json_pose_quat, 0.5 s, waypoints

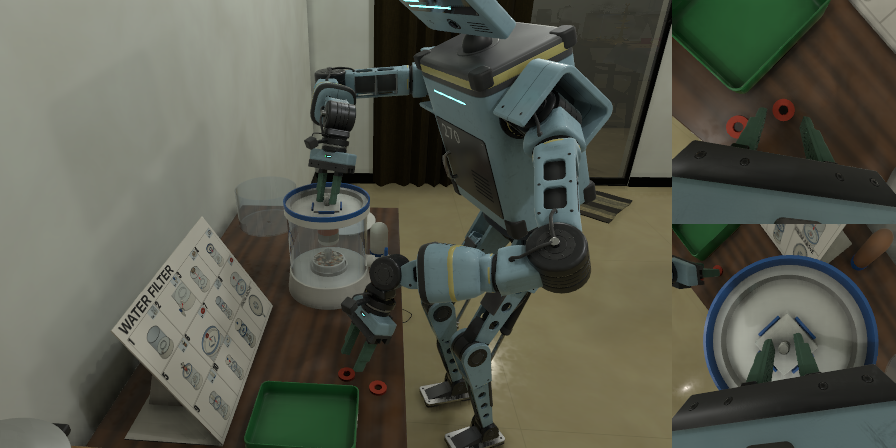R 478 12 266, 26 26 -93, 70 -71 -1, 28. L 510 352 45, 42 8 -90, 19 -98 0, 48. Base. Camera 720 1090 761, -21 -86 -46, -97 25 -3
{"right": {"position": [0.478, 0.012, 0.266], "rotation": [0.073, -0.909, -0.374, -0.171], "gripper": 0.028}, "left": {"position": [0.510, 0.352, 0.045], "rotation": [0.021, -0.971, -0.095, -0.218], "gripper": 0.048}, "base": [0.000, 0.000, 0.000]}

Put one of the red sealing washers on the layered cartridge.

{"right": {"position": [0.478, 0.012, 0.280], "rotation": [0.073, -0.909, -0.374, -0.169]}, "left": {"position": [0.519, 0.355, 0.030]}}
